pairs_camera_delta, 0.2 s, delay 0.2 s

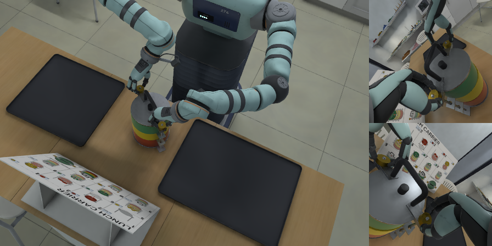R -151 -122 1140, -8 49 87, -77 52 -36, 20, tips 11 24 104, 21 57 105, 5 56 105. L -70 4 1075, -8 49 87, 98 21 -3, 19, tips 17 -26 104, 20 -58 105, 4 -57 105. Base. Camera 1125, 8 -49 -87

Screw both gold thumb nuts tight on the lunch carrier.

R: position x=-1 y=+0 z=+0 rotation rx=+0.9 ry=-5.6 rz=-9.2 grip=+5 thumb thumb_x=+1 thumb_y=-2 thumb_z=+0 index index_x=+0 index_y=+3 index_z=+1 middle middle_x=+1 middle_y=+3 middle_z=+0 | L: position x=+0 y=-1 z=+0 rotation rx=+0.9 ry=-5.2 rz=-9.2 grip=+3 thumb thumb_x=-2 thumb_y=+1 thumb_z=+0 middle middle_x=+0 middle_y=-2 middle_z=+0 | base forward=+0 left=+0 turn_left=+0.0
